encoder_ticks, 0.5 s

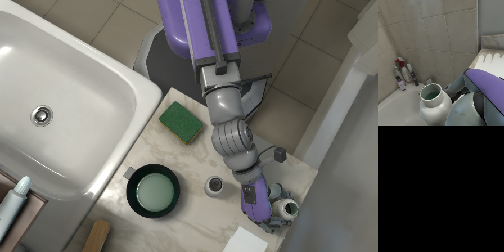R joints -86 92 28 28 -40 29, -9 680 51, -67 34 -66, 47 88 -3, 36, tips 16 16 123, 22 66 123, 4 69 122, -12 66 119, -27 63 108. Torso joints 499. Camera 198 653 911, -5 -25 -97, -97 24 -1
1065,3093,28,2369,1595,2383,36,16,16,123,22,66,123,4,69,122,-12,66,119,-27,63,108,499

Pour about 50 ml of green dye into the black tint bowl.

1065,3093,28,2369,1596,2382,39,16,15,123,22,68,123,4,71,123,-13,68,119,-27,66,108,499
